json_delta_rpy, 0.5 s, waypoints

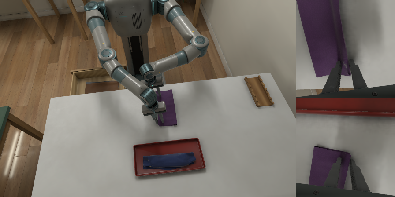R 796 107 878, 12 20 -97, -3 -98 -21, 25. L 605 118 877, 0 21 -98, -6 -98 -20, 24. Base. Camera 1255 47 1934, -51 1 -86, 11 99 -6

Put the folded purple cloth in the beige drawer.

{"right": {"position": {"x": 0.9, "y": 8.2, "z": -1.3}, "rotation": {"roll": 0.2, "pitch": 0.2, "yaw": 0.0}, "grip": 0.10}, "left": {"position": {"x": 0.6, "y": 7.8, "z": -0.4}, "rotation": {"roll": 0.2, "pitch": 0.2, "yaw": 0.0}, "grip": 0.10}, "base": {"forward": 0.0, "left": 0.1, "turn_left": 0.0}}
